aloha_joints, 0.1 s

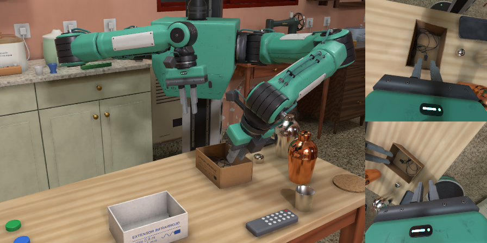R joints 96 12 -81 95 -89 91 86, 546 78 963, 11 13 -98, -3 -99 -14, 16. L joints 102 35 -113 70 134 -90 70, 645 223 877, -40 -32 -86, -66 75 3, 22. Torso joints 504. Camera 1542 287 1308, -91 -21 -35, -22 97 0
[1.780, 0.605, -1.971, 1.215, 2.339, -1.572, 1.222, 0.20, 1.671, 0.203, -1.413, 1.661, -1.558, 1.593, 1.501, 0.15, 0.504]

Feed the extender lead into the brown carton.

[1.809, 0.585, -1.958, 1.132, 2.353, -1.652, 1.197, 0.20, 1.671, 0.204, -1.413, 1.662, -1.559, 1.592, 1.502, 0.15, 0.504]
